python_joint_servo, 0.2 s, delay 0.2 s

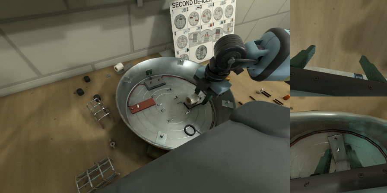R joints 117 83 -91 132 -92 87 -42, 364 -368 25, 1 0 -100, -100 -2 -1, 37. L joints 42 101 3 128 108 -96 38, 342 412 149, 0 -1 -100, 0 -100 1, 110. Torso joints 378. Base. Head -26 52. Camera 193 -33 413, 56 -27 -78, -43 -90 0
right.servo_j([2.047, 1.456, -1.593, 2.304, -1.614, 1.525, -0.740])
right.gripper.move(0.037)
left.servo_j([0.734, 1.754, 0.051, 2.233, 1.893, -1.670, 0.665])
left.gripper.move(0.110)
torso.move(0.378)
base.move(0.000, 0.000, 0.000)
head.move(-0.449, 0.902)

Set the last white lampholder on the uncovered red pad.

right.servo_j([2.060, 1.453, -1.575, 2.306, -1.591, 1.548, -0.737])
right.gripper.move(0.042)
left.servo_j([0.736, 1.753, 0.049, 2.233, 1.893, -1.671, 0.665])
head.move(-0.447, 0.902)
